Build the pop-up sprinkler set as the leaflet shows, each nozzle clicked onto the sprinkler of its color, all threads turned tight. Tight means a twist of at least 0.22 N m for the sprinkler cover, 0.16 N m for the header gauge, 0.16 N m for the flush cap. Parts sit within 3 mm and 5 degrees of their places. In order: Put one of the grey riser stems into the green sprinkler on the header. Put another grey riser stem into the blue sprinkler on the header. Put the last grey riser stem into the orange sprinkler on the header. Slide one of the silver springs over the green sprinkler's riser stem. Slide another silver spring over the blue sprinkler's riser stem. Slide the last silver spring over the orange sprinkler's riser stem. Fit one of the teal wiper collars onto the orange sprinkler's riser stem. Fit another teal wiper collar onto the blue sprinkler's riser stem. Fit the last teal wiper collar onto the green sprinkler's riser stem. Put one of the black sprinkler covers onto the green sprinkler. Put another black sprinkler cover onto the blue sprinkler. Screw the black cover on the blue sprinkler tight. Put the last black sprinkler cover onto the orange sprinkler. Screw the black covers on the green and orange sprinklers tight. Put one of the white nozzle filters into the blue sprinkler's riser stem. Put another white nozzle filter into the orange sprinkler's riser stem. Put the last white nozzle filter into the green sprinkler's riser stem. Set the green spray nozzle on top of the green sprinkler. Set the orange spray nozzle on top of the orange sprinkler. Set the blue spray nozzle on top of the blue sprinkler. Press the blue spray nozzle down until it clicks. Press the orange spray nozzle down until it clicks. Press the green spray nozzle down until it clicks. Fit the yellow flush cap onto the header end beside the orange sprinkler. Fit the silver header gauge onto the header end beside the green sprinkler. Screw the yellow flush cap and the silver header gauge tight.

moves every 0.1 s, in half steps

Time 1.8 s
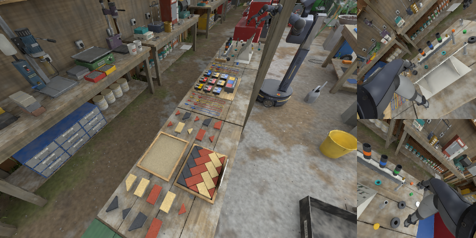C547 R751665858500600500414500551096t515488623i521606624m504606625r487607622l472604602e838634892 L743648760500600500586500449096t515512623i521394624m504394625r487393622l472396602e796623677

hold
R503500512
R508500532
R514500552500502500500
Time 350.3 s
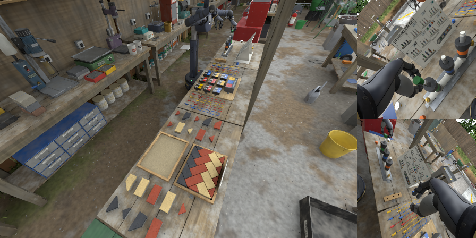C547 R607638737500600500595500530022t515529624i523566625m506565625r490540566l478539560e523624759 L687684863499600499431500573019t515470624i524436625m505437625r490457556l478458551e692649959

L494514495
L498514499
L502516501
L502516501t501480494i498513496
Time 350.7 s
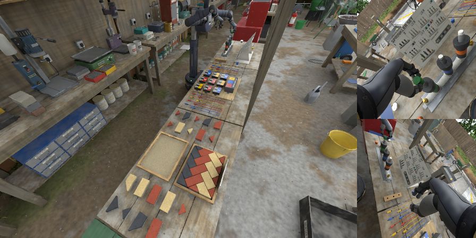C547 R607637737500600500595500530022t515529624i523566625m506565625r490540566l478539560e523624759 L686688862499600498432500573019t515470624i524436625m505437625r490457556l478458551e692651959

L500516500
L500516500
L500512500
L500508500
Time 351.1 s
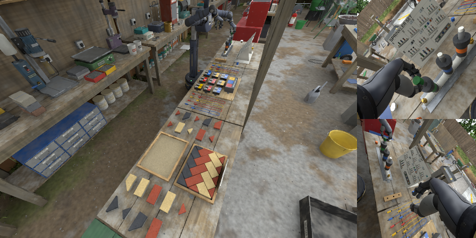C547 R607637737500600500595500530022t515529624i523566625m506565625r490540566l478539560e523624759 L686690862499600498431500573018t514470624i524437625m505437625r490457556l478458551e691653959

hold
hold
hold
L499510502
L499514502
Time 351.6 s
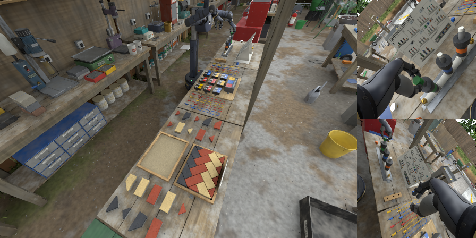C547 R607637737500600500595500530022t515529624i523566625m506565625r490540566l478539560e523624759 L686691862499600498431501573018t514470624i524437625m505437625r490457556l478458551e691653959

L499516502
L500518500t502485496i498510497m501505499
Lt501495499i499503499m500502500
Lt500501500i500499500m500499500
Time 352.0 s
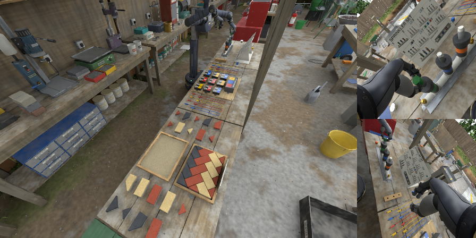C547 R607637737500600500595500530022t515529624i523566625m506565625r490540566l478539560e523624759 L686692862499600498431501573019t513471625i524437625m506437625r490457556l478458551e691653959

L501514503t500502500i500497500m499498500
Lt500503500i500496500m500497500
Lt500504500i500496500m500496500
Lt501505500i500494500m500494500r500502504l501502503
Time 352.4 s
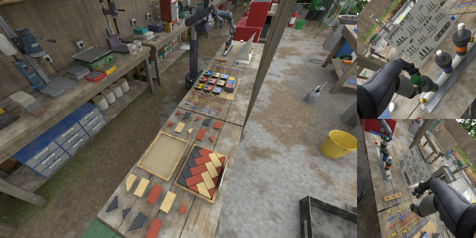C547 R607637737500600500595500530022t515529624i523566625m506565625r490540566l478539560e523624759 L686693862499600498431500573026t513475625i524433625m505433625r490457556l478458551e691654959

Lm501496500r500501504l500501503
Li499497500r500502507l501502505
Lt501500500l500501503
Lr500500504
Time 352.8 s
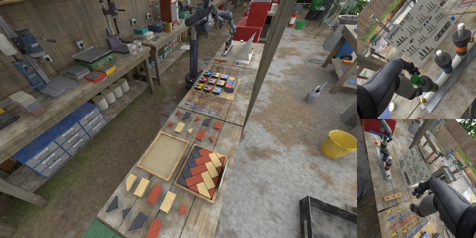C547 R607637737500600500595500530022t515529624i523566625m506565625r490540566l478539560e523624759 L686693862499600498431500573034t514478625i524429625m506429625r490460563l478460556e691654959

L500496500r500500502l500500502
L500490500r500500502
L500474500
L500460500r500500501l501500502
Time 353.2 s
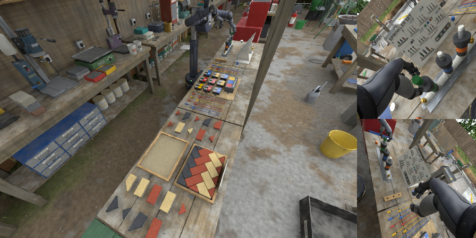C547 R607637737500600500595500530022t515529624i523566625m506565625r490540566l478539560e523624759 L687690862499600498431500573034t515478625i524429625m506429625r490460565l478460558e691653959

L503454503
L510460511t500504500i500496500m500496501
L528496526e486486535
L545536542m500496500e471498559
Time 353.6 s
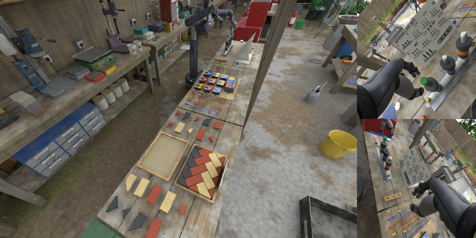C547 R607638737500600500595500530022t515529624i523566625m506565625r490540566l478539560e522624759 L689684865499600499431500573039t515480625i524426625m506426626r490460566l479460559e691649962

L552560550
L553568552501500498500
L548572554
L538572557
